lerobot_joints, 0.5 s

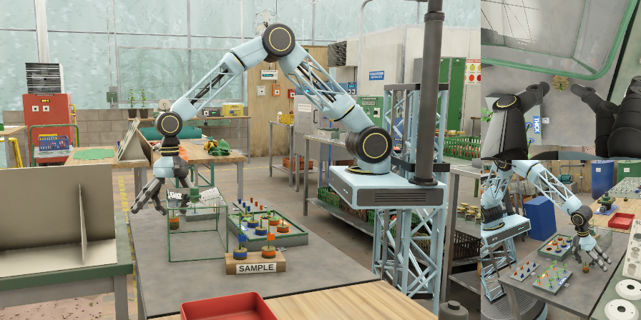R joints -5 40 12 92 -4 50 0, 758 186 70, -3 8 -100, 96 29 -1, 39, tips 0 -34 176, 30 124 157, 0 29 177, -30 122 159. Torso joints 468. Base. Camera 549 1517 451, -1 -99 -16, -100 1 -1
{"j1.pos": -4.6, "j2.pos": 40.0, "j3.pos": 12.2, "j4.pos": 91.8, "j5.pos": -3.7, "j6.pos": 49.6, "j7.pos": -0.5, "grip.pos": 26, "thumb_x.pos": 0.0, "thumb_y.pos": -33.5, "thumb_z.pos": 175.6, "index_x.pos": 30.3, "index_y.pos": 124.3, "index_z.pos": 157.4, "middle_x.pos": 0.0, "middle_y.pos": 29.0, "middle_z.pos": 177.5, "ring_x.pos": -30.3, "ring_y.pos": 122.2, "ring_z.pos": 158.6, "t1.pos": 468.3, "forward.pos": 0.0, "left.pos": 0.0, "turn_left.pos": 0.0}

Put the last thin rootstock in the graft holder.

{"j1.pos": -4.8, "j2.pos": 41.4, "j3.pos": 11.9, "j4.pos": 92.4, "j5.pos": -4.0, "j6.pos": 47.5, "j7.pos": -0.4, "grip.pos": 28, "thumb_x.pos": 0.0, "thumb_y.pos": -34.6, "thumb_z.pos": 176.0, "index_x.pos": 30.3, "index_y.pos": 125.0, "index_z.pos": 157.3, "middle_x.pos": 0.0, "middle_y.pos": 31.4, "middle_z.pos": 177.8, "ring_x.pos": -30.3, "ring_y.pos": 124.0, "ring_z.pos": 157.0, "t1.pos": 468.4, "forward.pos": 0.1, "left.pos": 0.0, "turn_left.pos": 0.0}
